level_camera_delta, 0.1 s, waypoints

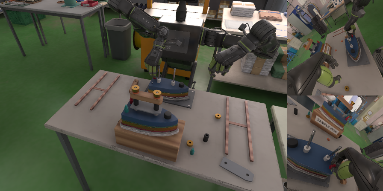R 62 565 863, 0 100 -2, -49 -2 -87, 0, tips 14 38 123, 24 57 124, 6 47 120, -10 42 59, -21 41 53. L 330 443 688, 0 100 5, 100 0 7, 29, tips 15 -25 124, 24 -69 125, 6 -69 125, -10 -41 66, -22 -39 59. Base. Camera 667, 0 64 77, 100 0 0

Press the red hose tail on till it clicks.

R500504501503500501501t500499500i500501500m500501500r500500499l500500499 L500501498500500500501t500500500i500499500m500499500r500500500l500500500 B500501500
